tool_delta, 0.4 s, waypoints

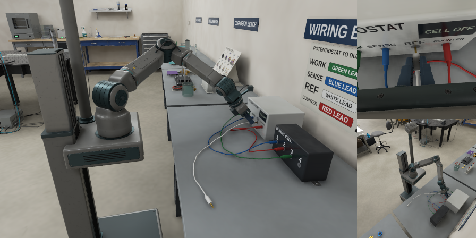R 345 466 1052, 62 78 7, 10 1 -100, 11. Base. Camera 1375, 0 40 92, 100 1 0

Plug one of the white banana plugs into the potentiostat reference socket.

R514500511500500500489 B500500500
